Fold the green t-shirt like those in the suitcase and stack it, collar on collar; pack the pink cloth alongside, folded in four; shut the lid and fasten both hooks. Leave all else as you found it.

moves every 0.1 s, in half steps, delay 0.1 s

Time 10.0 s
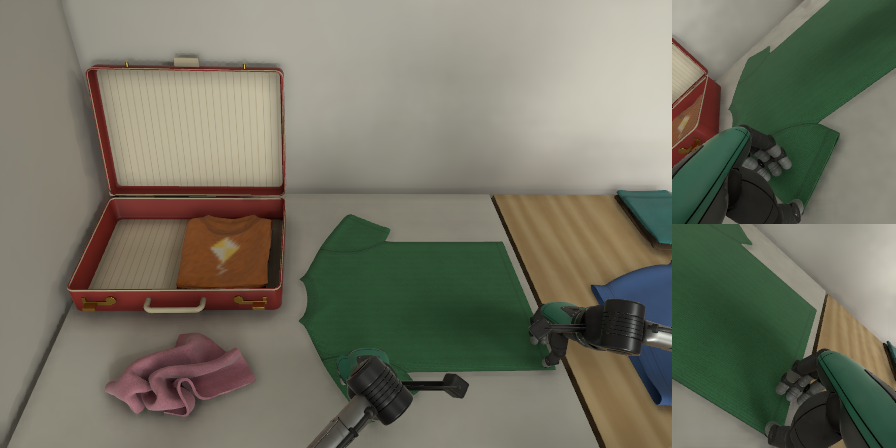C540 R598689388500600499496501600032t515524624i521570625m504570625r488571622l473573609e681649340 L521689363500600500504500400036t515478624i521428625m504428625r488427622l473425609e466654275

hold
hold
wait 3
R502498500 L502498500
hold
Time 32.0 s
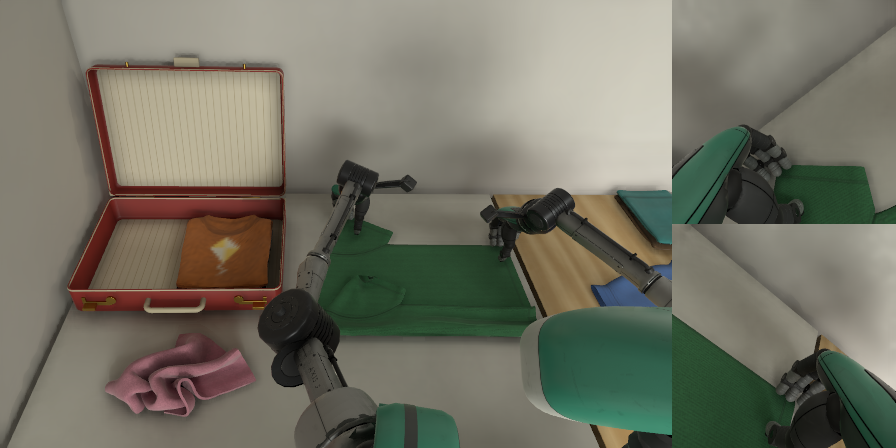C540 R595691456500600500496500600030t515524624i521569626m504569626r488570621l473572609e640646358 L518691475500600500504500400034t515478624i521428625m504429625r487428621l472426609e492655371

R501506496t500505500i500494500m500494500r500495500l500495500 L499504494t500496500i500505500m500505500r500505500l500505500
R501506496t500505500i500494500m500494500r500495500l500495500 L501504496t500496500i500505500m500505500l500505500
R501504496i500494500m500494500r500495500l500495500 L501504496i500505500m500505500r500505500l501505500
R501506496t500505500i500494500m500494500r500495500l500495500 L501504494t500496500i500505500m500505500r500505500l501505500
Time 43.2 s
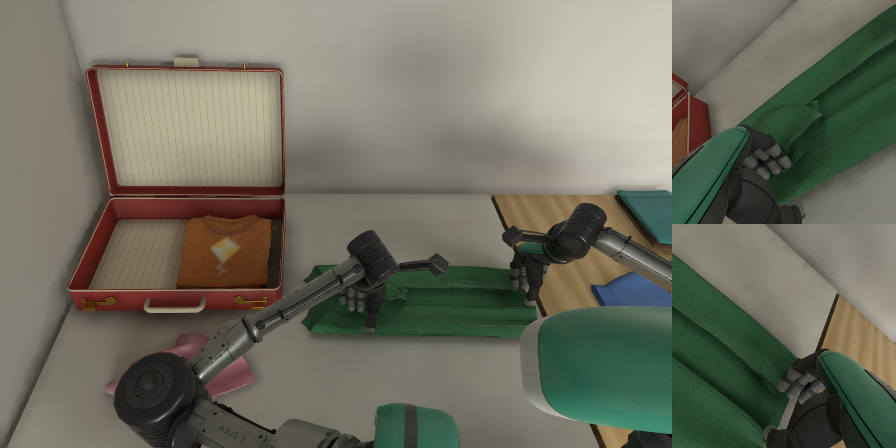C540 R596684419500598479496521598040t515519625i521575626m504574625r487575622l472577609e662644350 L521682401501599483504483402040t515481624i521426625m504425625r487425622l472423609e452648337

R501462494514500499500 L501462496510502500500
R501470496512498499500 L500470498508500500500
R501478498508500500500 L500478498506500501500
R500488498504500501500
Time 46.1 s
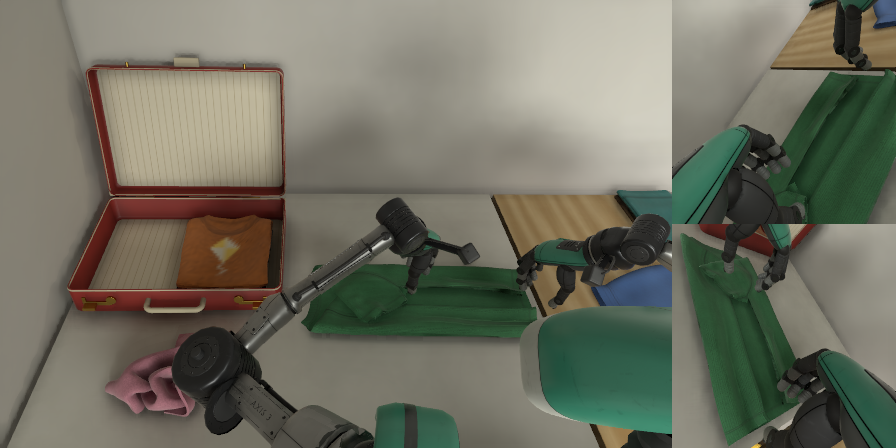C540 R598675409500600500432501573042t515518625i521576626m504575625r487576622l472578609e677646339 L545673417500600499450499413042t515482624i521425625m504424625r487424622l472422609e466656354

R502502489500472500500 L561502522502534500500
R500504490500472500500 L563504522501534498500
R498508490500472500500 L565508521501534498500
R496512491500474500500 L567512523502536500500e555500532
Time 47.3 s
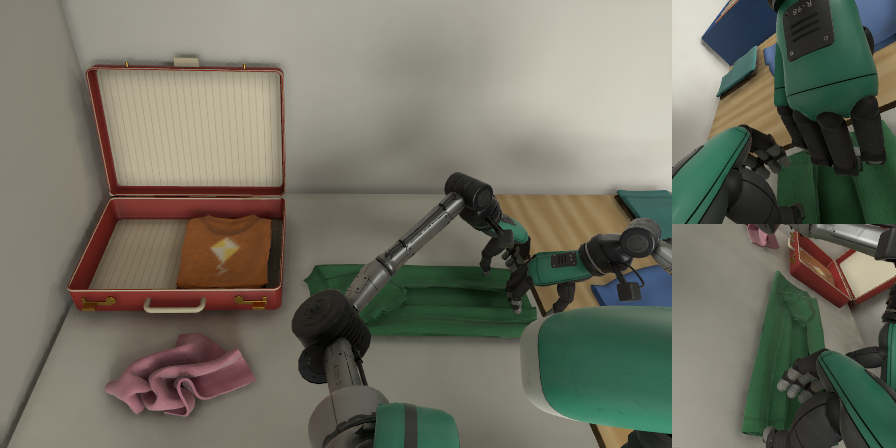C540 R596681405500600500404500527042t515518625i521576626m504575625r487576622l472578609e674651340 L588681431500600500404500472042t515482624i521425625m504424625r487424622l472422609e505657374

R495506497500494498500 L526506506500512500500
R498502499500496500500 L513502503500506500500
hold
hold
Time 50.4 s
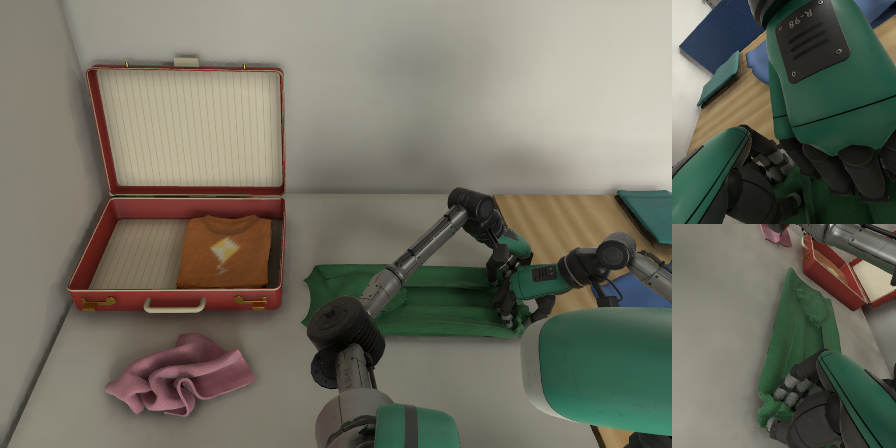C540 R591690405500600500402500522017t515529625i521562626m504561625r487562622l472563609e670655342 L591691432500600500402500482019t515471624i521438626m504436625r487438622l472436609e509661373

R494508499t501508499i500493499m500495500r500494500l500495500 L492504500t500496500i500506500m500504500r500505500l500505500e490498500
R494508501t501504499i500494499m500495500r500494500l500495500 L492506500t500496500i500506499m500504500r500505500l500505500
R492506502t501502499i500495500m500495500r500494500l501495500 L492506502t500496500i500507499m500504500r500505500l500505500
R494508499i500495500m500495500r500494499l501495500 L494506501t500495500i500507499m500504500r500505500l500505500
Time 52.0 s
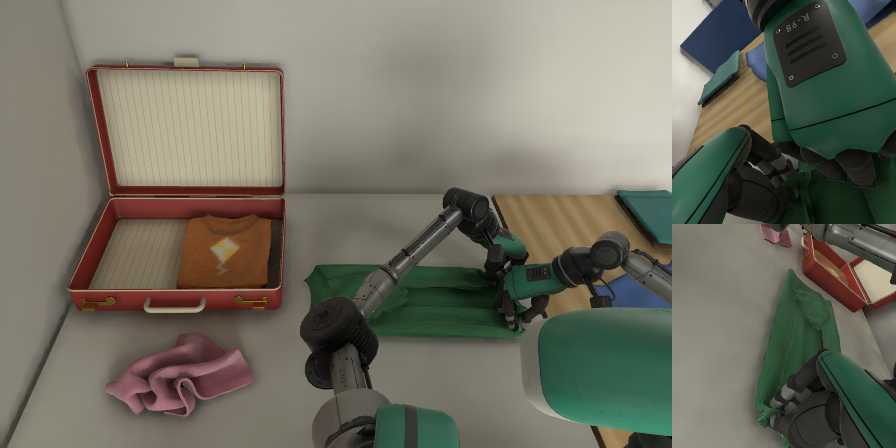C540 R589690405500600500402500522000t513534624i522549625m502549625r487548621l472549609e669654343 L589690432500600500402500482002t515463624i523446626m504447625r487452622l472451609e507661373

R489460498m503489494 L492460500i497523489
R487452499 L487452499m499512494
R485454497i496477488m503488494 L485452497
R481458498 L482456500
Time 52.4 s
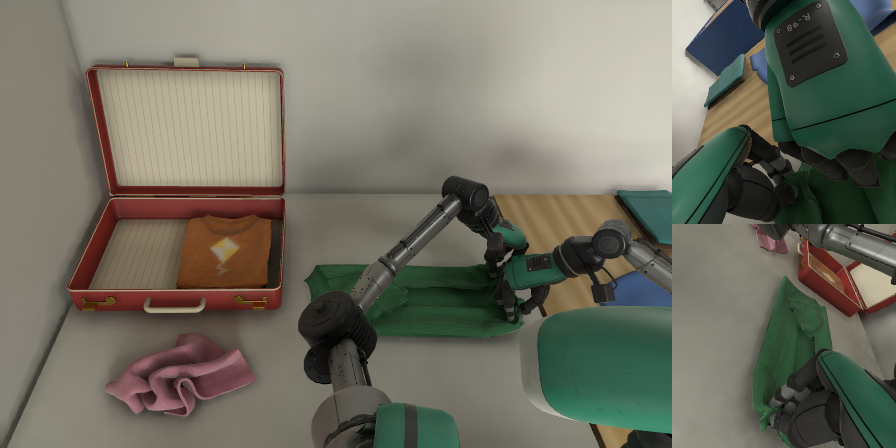C540 R587683406500600500402500522000t513535624i522550625m505550626r487548621l472549609e668651345 L587683432500600500402500482001t515462624i522446626m505446626r487452622l472451609e506658374

R477460499m501487493 L478460501m501513494
R473460500r500499500 L473460500i497524489
R473460500 L471460499
R475468500t507541479m502487493 L473468500
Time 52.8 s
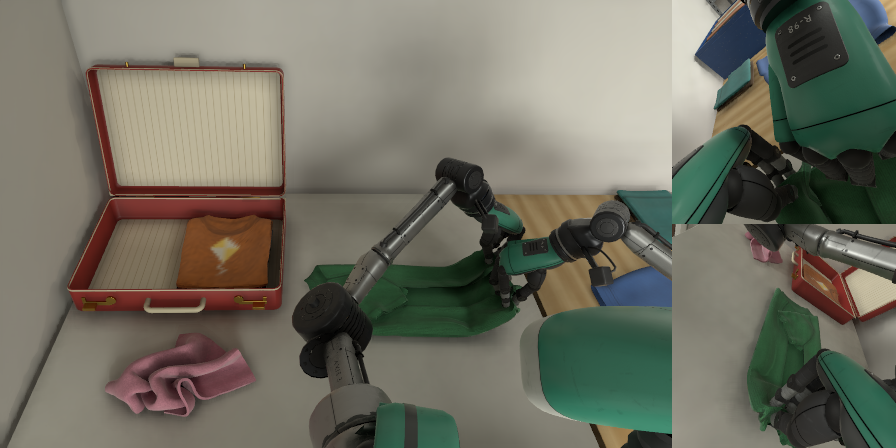C540 R582674406500600500402500522000t513535624i522550626m503549626r487548621l472549609e665647348 L582674432500600500402500482001t515462624i522446626m505447626r487452622l472451609e503655375

R480476501 L480476501t505461479
R487488499 L489486498
L496494499
Lm500513493
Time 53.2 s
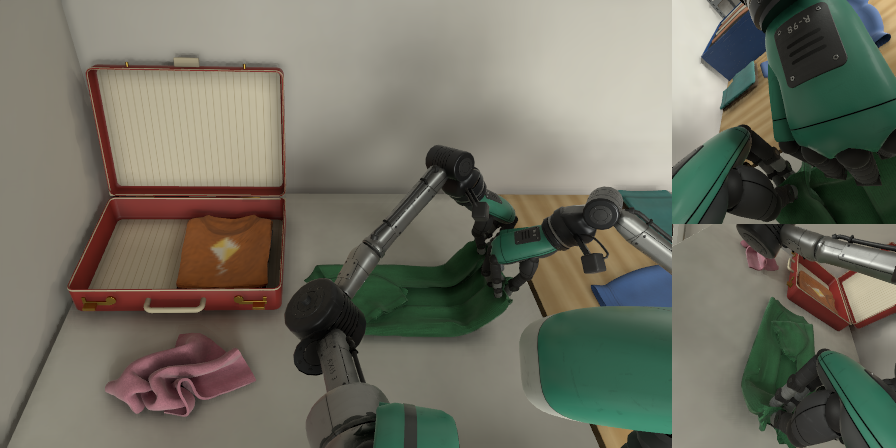C540 R578669406500600500402500522000t513535625i522550626m504550626r487547621l472549609e661645350 L578669432500600500402500482001t515462624i521446626m505447626r487453622l472451609e501653375

R500500500 Li498524488
hold
hold
hold
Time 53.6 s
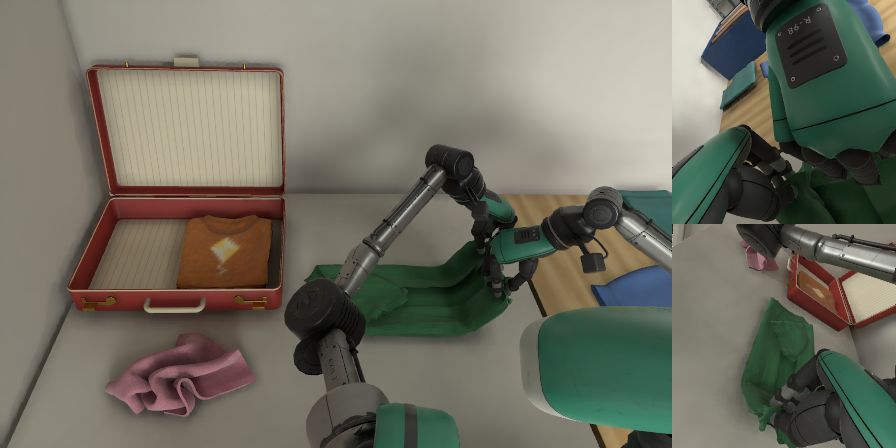C540 R578669406500600500402500522000t513535625i522550626m504550626r487547621l472549609e661645350 L578669432500600500402500482001t515462624i521446626m503447626r487453622l472451609e501652375

hold
R494494499 L494494499
R487488499 L487488499
R479480499 L479480499
R475476500e482480511 L473476500
R467472500e477476514 L467472500
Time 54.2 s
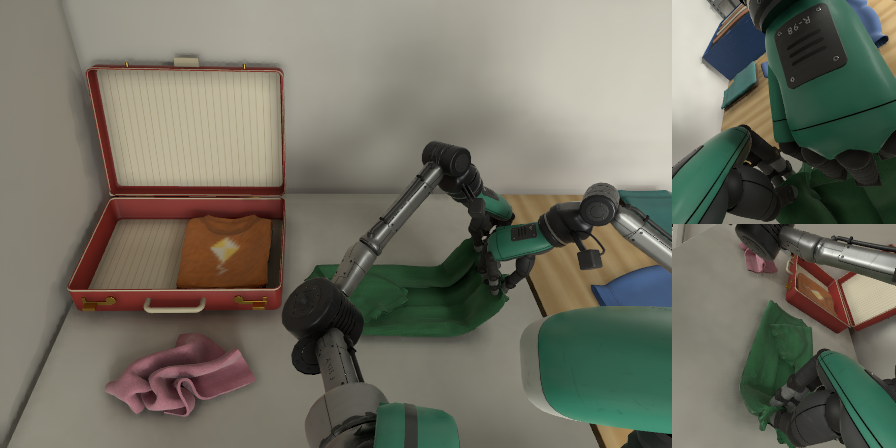C540 R576667406500600500402500522000t513535625i522550626m504550626r487547621l472549609e659644351 L575667432500600500402500482001t515462624i521446626m503447626r487453622l472451609e500652374

R461470499 L461470499e477484497
R452472499 L453472501e472484494
R447472501 L449472500
R444478499 L444476499500502498500
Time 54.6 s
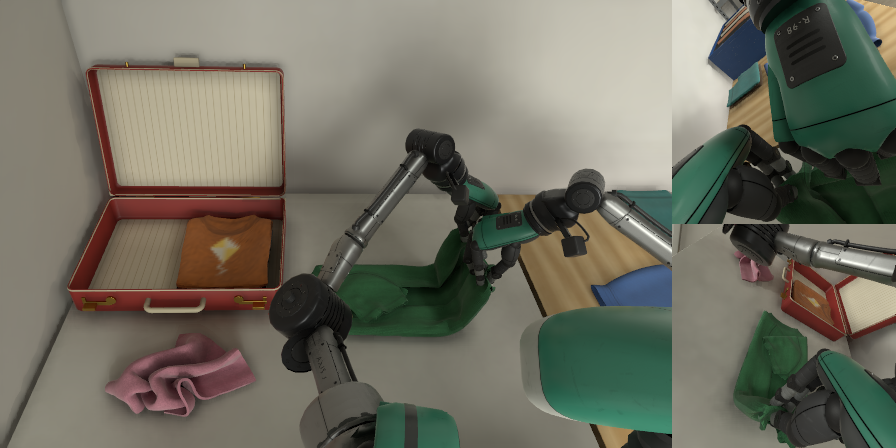C540 R568661406500600500402500522000t513535625i522550626m504550626r487547621l472549609e653639354 L567661432500600500402500482001t515462624i521446626m503447626r487453622l472451609e495649374

R442482500 L440482500
R438486500 L438486500501500496500
R438488498 L438488500501500494500
R438494498 L436492501501500494500
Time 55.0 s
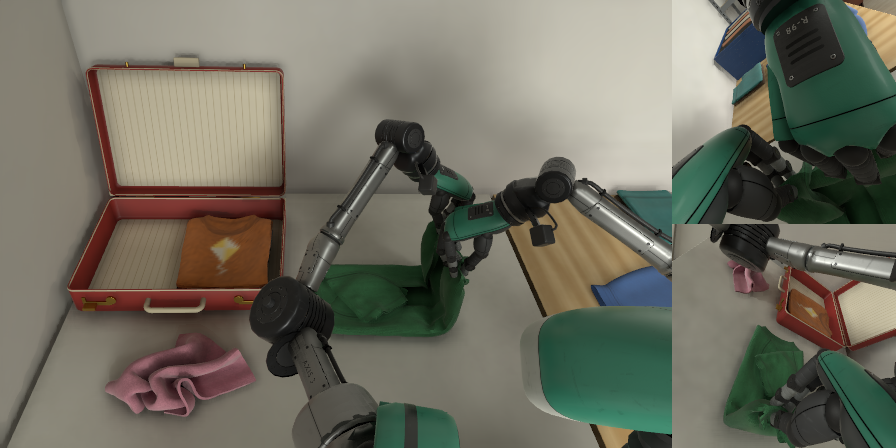C540 R555657406500600500402500522000t513535625i522550626m504550626r487547621l472549609e643635358 L555657432502600500402502482001t515462624i521446626m503447626r487453622l472451609e488648371

R438498500 L438498498501500494500
R438504500 L438506498501500496500
R438512498e455482503 L438512500501500496500
R438518498e459470500 L439518502501500496500
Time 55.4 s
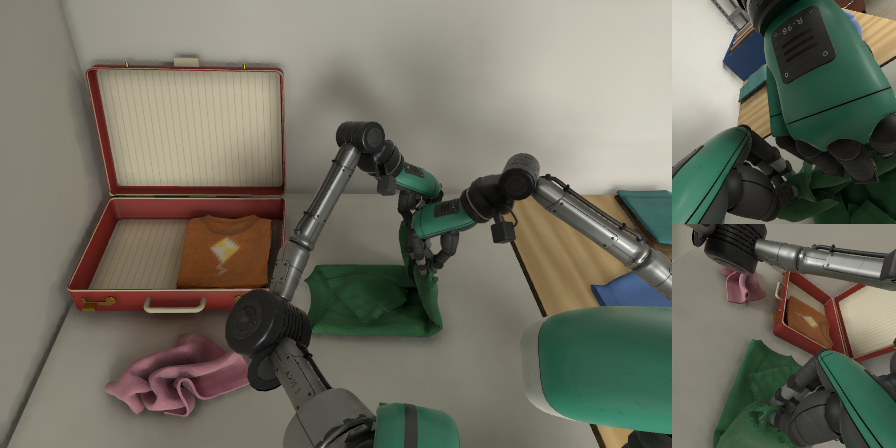C540 R542656406500600500402500522000t513535625i522550626m504550626r487547621l472549609e631634359 L541656432507600501402507482001t515462624i521446626m503447626r487453622l472451609e480650367

R440520500e456470498 L438520500
R445524501e454478499 L442522500500500498500
R449526500e460482495 L449526500499500496500
R453528501e458488496 L451528502501500496500
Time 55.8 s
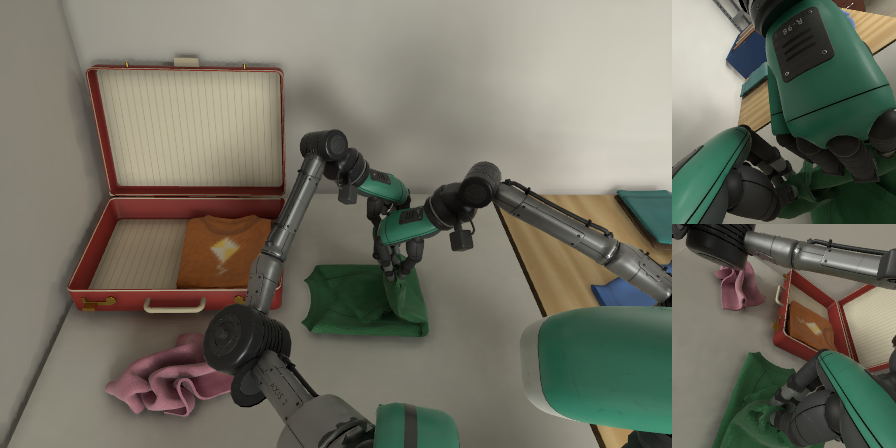C540 R529661406500600500402500522000t513535625i522550626m504550626r487547621l472549609e622628359 L529661432509600502402510482001t515462624i521446626m503447626r487453622l472451609e473652362

R455530501e456494496 L453530501
R457534500e458506496 L457534500500500498500
R459538502 L459538502500500498500
R463540501 L464538503501500498500
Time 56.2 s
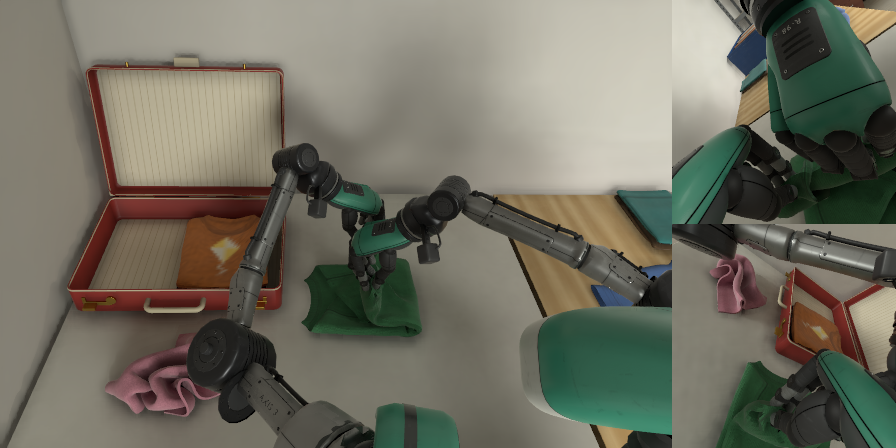C540 R519668406500600500402500522000t513535625i522550626m504550626r487547621l472549609e612627358 L519668432512599502402512482001t515462624i521446626m503447626r487453622l472451609e469655357

R469540499 L467542502501500498500
R475538500 L473540500501500496500e486506483
R480536501 L479536499
R484532500 L484532500500500498500
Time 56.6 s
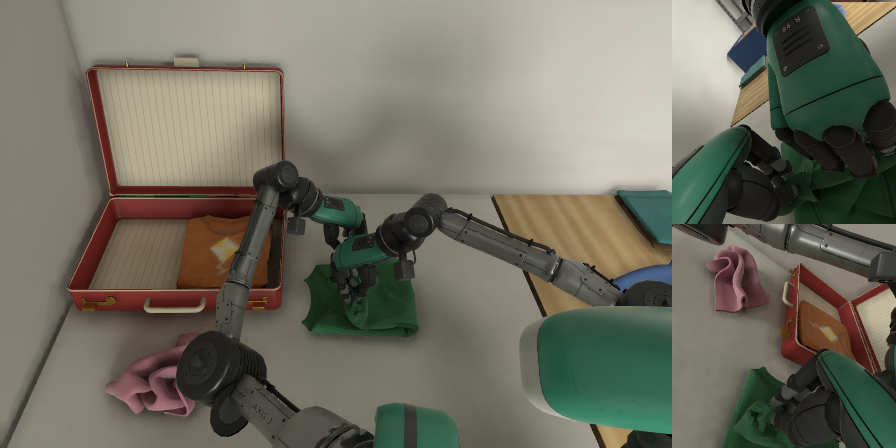C540 R512676406500600500402500522000t513535625i522550626m504550626r487547621l472549609e605632356 L511676433514599503403515483001t515462624i521446626m503447626r487453622l472451609e466657353

R487528499 L488528501499500496500
R492522500 L492520500
R494516501 L494516499
R498508499 L496508499502500500500
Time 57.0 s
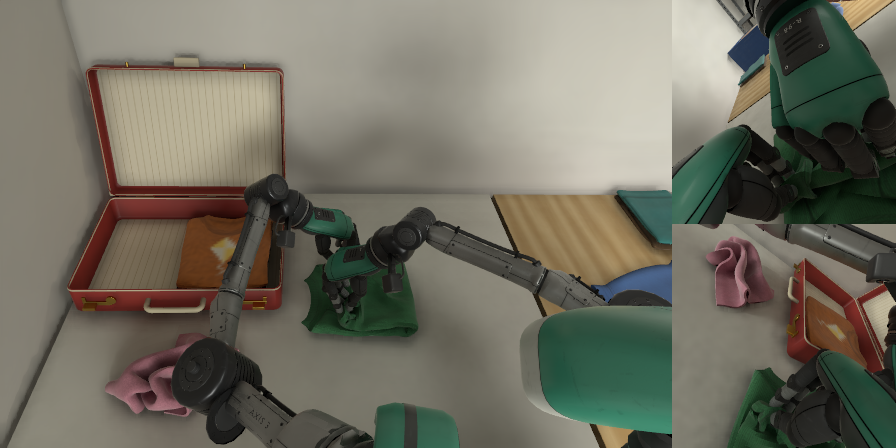C540 R509682406500600500402500522000t513535625i522550626m504550626r487547621l472549609e602635356 L509683433517599502403517482001t515462624i521446626m503447626r487453622l472451609e465659351

hold
hold
L502498500
hold
hold
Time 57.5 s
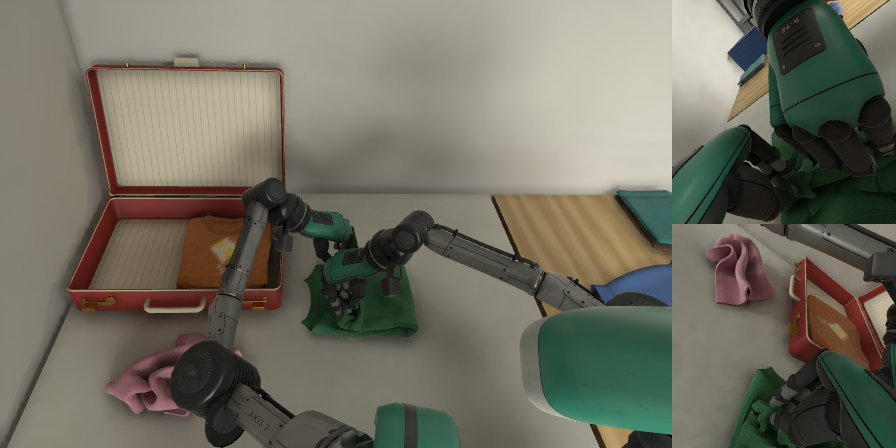C540 R509684406500600500402500522000t513535625i522550626m504550626r487547621l472549609e601636355 L508684433517599503403517483001t515462624i521446626m503447626r487453622l472451609e464659351

hold
L502498500
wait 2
R500500500 L500500500
hold
Rt506536482i497480490m501489494r500503501l499503500 Lt505466483i498520491m501510495r500498500l500498500
R498498499500500502500t504517493i499500499m500503498r500508501l498510501 L498498500499500504500t502486494i499504497m501498498r500492500l498490501
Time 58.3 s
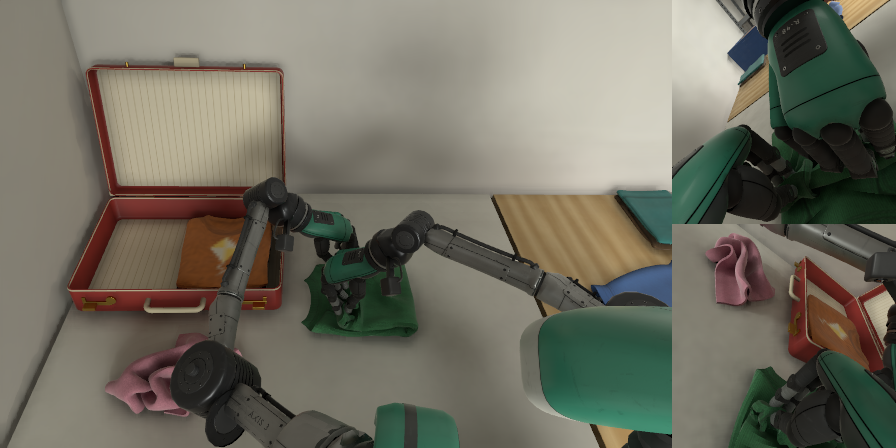C540 R509684406500600500402500522000t513535625i522550626m504550626r487547621l472549609e601636355 L508684433517599503403517483001t515462624i521446626m503447626r487453622l472451609e464659351

R498498499501500506500t502493499i500518501m498521501r499524502l498521501 L498498499499500506500t500511500i500487499m501485499r498477500l499479501
R500498500501500506500t501483500i499518499m497521499r500523501l500522500 L498498499499500506500t500520501i500481499m501481500r499476500l500478500
R500498500501500506500t501478501i499521498m498518498r501515499 L498498500499500506500t500522501i500481499m500482500r501483500l501486499
R498496499501500506500t500486501i499513499m500509499r501508498l501509499 L498496500498500507500t500513500i500489500m500490500r502492499l501492499
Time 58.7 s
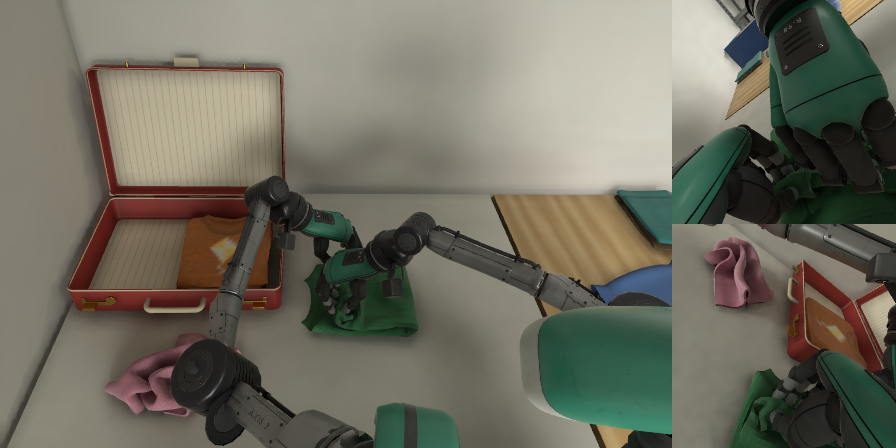C540 R508684406497600501402497522018t515532623i521563626m504566627r486567623l470567610e603636356 L508684433513599503402514483019t515469624i521435625m504434625r486433622l471432610e464658351

R498496499501500506500t500496500i500506500m500503500l501505499 L498498499498500507500t500504500i500497500m500497500l501495499
Rl501503500 L498498499499500506500t500499500i500501500
R500498500501500504500 L498498500499500506500m500501500r500499500
R498498500501500506500i500499500 L498498500499498506500
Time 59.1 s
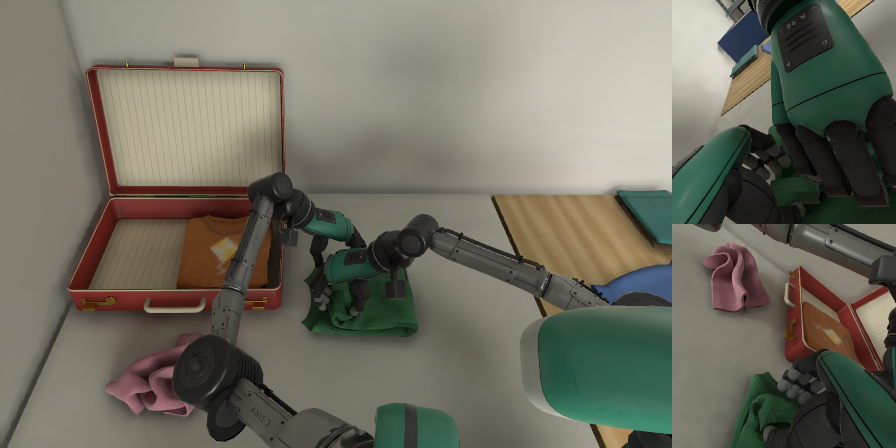C540 R508683406493600502403493522041t515519624i521575625m504574625r487574621l472576609e605637357 L507683433509600501402509483042t515482625i521425625m504425626r488426621l472424609e465658352

R498498499501500506500 L500498498500500508500
R498498499501500506500 L498498499500500508500
R500498500501500506500 L498498499498500507500
R500498500499500506500 L498498500498500507500
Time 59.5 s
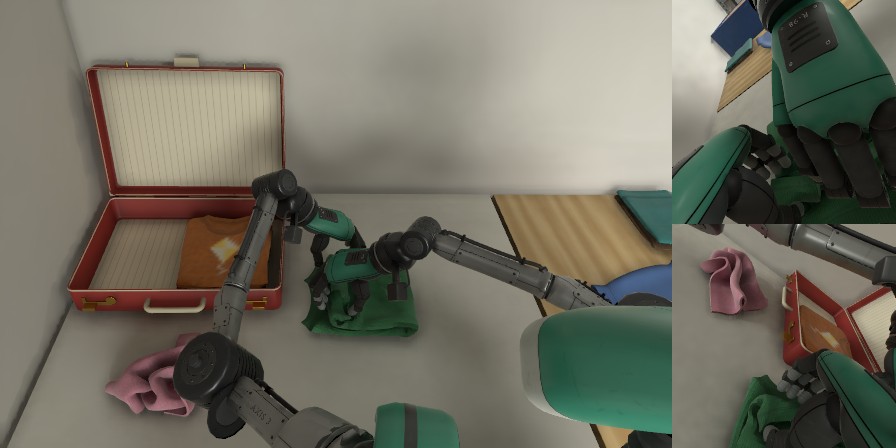C540 R507683406489599503403489522040t515519624i521575625m504574625r487575621l472577609e607638357 L506683433503600501402503482040t515481625i521426625m504425626r488425621l472423609e465657353

hold
R498498499500500502500 L500498500500500502500
L500500498
hold
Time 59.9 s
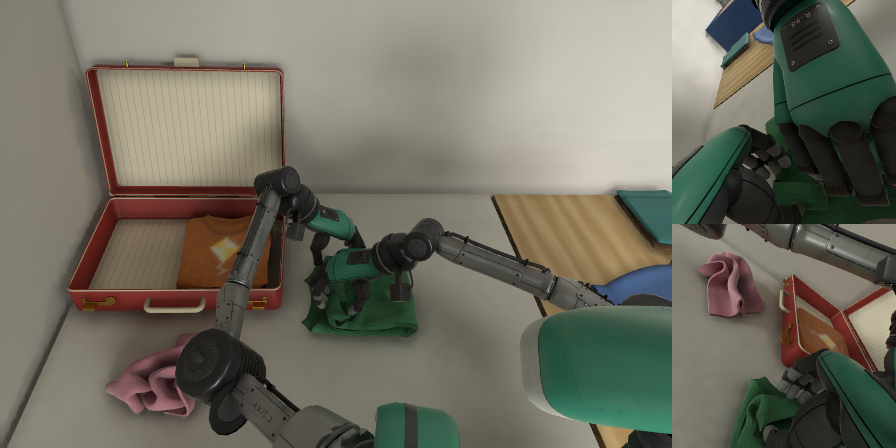C540 R507682406486599503403486522040t515519624i521574625m504574625r487575621l472577609e608639357 L506683433500600500402500482040t515481625i521426625m504425626r488425621l472423609e466656354

R502498500
hold
Rt500502500i500498500m500497500r500498500l500499500 Lt500497500i500502500m500503500r500502500l500503500
R500500500500500502500t500505500i500496500m500495500r500495500l500496500 L502500500499500504500t500494500i500505500m500505500r500505500l500506500
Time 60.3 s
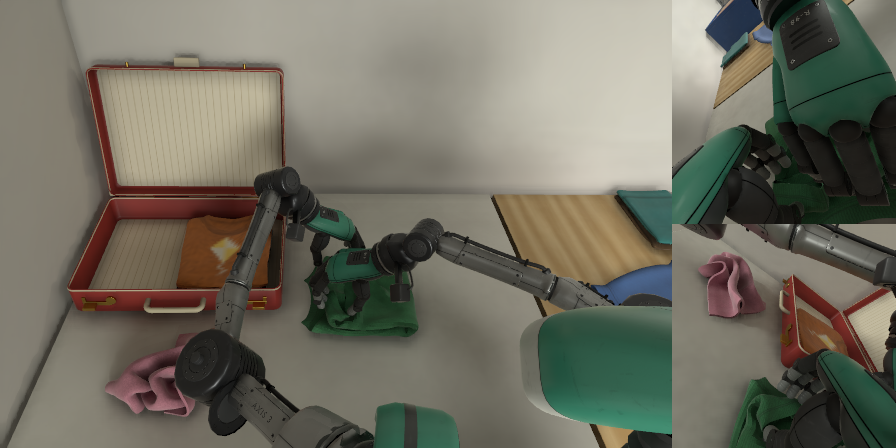C540 R507682406486599503403486522040t515519624i521574625m504574625r487575621l472577609e608639358 L506683433500600500402500482040t515481625i521426625m504425626r488425621l472423609e466656354

R502502500501500506500i500496500m500495500 L502500500498500511500m500505500l500506500
R504504499502500510500t499504500i500496500m500495500r500495500l500496500 L504500499496500519500t500495500i500505500m500505500r500505500l500505500
R504506499503500514500t499504500i500496500r500496500l500495500 L504502501495500522500t500499500i500500501m500501500r500504500
R501506498503500514500i500496500 L502502500496500519500t501493498i500503499m500502499r500506500l500505500
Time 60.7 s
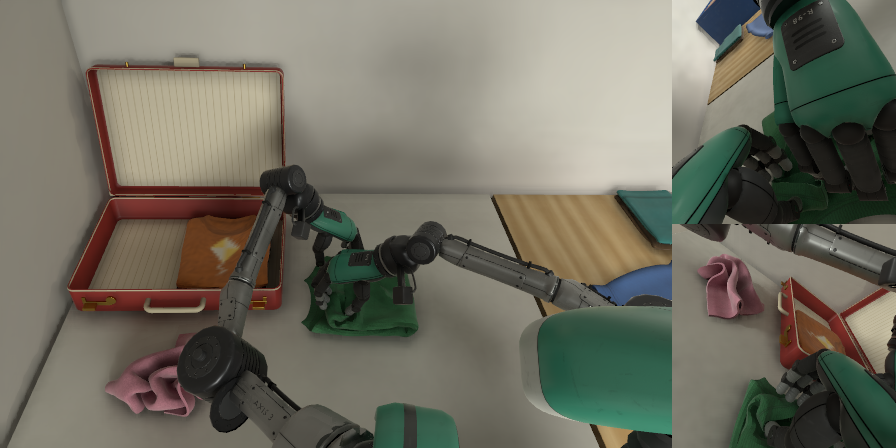C540 R507683406483598504404482522031t515524624i521570625m504569625r487569621l472573609e611640358 L506683433492600499402492482029t515475625i521431625m504431626r488430621l472429609e467655355

R498504499503500514500t501511498i500494499m500496499r500495500l500493500 L498502500498500517500t500499500i500502500m500502500r500501500l500501500
R489502498503500512500t503524493i500488497m500492498r500495500l500494500 L489502498499500513500t500495499i500504499r500504500l500504500
R481502498502500510500t503525491i500488496m500492497r500495500l500495500 L481502498500500508500t500491498i500505499m500503499
R473502498502500510500t501512496i500493498m500495499r500496500l500496500 L472504496499500506500t500501500i500501500m500501500r500499500l500499500
